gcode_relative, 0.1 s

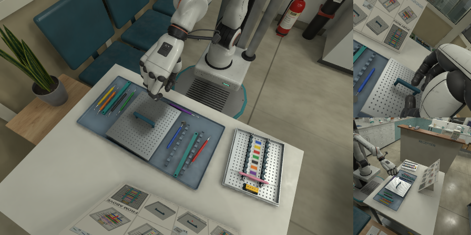R 618 -75 140, 20 -1 -98, 97 -13 20, 10, tips 24 44 154, 25 89 157, 9 62 105, -14 57 94, -31 55 85. Base. Camera 944 122 682, -43 -18 -88, -45 89 4

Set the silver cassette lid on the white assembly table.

G91 G1 X-0.5 Y-4.2 Z-15.9 A0.1 B0.5 C-0.3 S10.3
